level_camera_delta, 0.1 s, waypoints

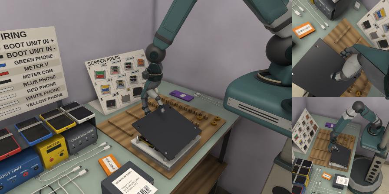R 46 413 665, 42 81 -41, -59 59 55, 63, tips 15 11 124, 24 89 125, 6 90 126. Base. Camera 563, 0 46 89, 100 -1 0

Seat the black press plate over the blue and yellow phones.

R504500497500499500483t500501500i499484500m500491499 B500500500
